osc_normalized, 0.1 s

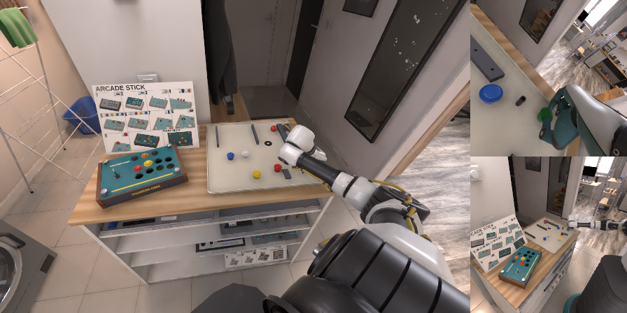R 320 -651 25, 0 0 -100, -25 -97 1, 9, tips 18 29 107, 18 63 108, 6 43 69, -9 41 61, -21 39 56. Base. Head -38 42. Camera 69 -57 611, 57 -45 -69, -61 -79 1

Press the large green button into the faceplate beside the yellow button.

[-0.002, -0.001, 0.028, 0.000, 0.000, 0.000, 1.00, 0.000, 0.000, 0.000, 0.000, 0.000, 0.000, 0.000, 0.000, -0.006, -0.003, 0.000, -0.009, 0.000, 0.004, -0.008, 0.000, 0.000, 0.000, 0.000, 0.000]
